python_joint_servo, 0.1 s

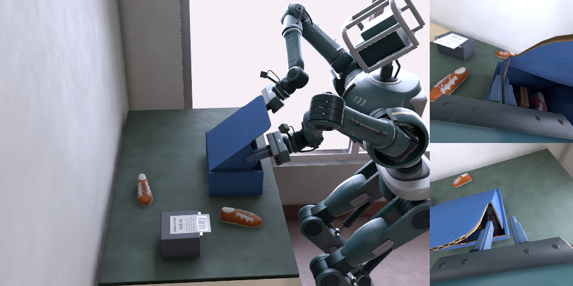R joints 131 36 -119 137 -118 72 107, 436 -119 162, 73 0 -69, 0 -100 0, 36. L joints 125 20 -135 138 -151 87 141, 467 115 139, 94 5 -34, 8 -99 9, 2. Torso joints 263. Base. Camera 639 1472 1073, -4 -84 -54, -100 5 0
right.servo_j([2.282, 0.622, -2.084, 2.384, -2.064, 1.252, 1.866])
right.gripper.move(0.036)
left.servo_j([2.187, 0.348, -2.351, 2.400, -2.642, 1.513, 2.470])
left.gripper.move(0.002)
torso.move(0.263)
base.move(0.000, 0.000, 0.000)

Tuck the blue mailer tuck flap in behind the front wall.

right.servo_j([2.334, 0.887, -2.061, 2.363, -1.702, 1.142, 1.527])
left.servo_j([2.188, 0.348, -2.348, 2.393, -2.629, 1.498, 2.459])
left.gripper.move(0.000)
